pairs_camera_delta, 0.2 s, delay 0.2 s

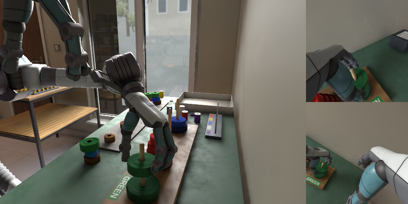R -174 -59 311, 1 96 29, 94 9 -32, 119, tips 21 -14 152, 30 130 154, 6 130 155. L -28 142 487, -15 99 0, -87 -13 48, 69, tips 21 -12 153, 30 -101 155, 6 -103 155. Base. Camera 1246, -1 -96 -29

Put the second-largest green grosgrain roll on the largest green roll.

R: position x=+0 y=+0 z=+0 thumb thumb_x=+0 thumb_y=+0 thumb_z=+0 | L: position x=+0 y=+43 z=+12 grip=-15 thumb thumb_x=+0 thumb_y=-19 thumb_z=-2 index index_x=-1 index_y=+11 index_z=-1 middle middle_x=+0 middle_y=+8 middle_z=-1 | base forward=+0 left=+0 turn_left=+0.0
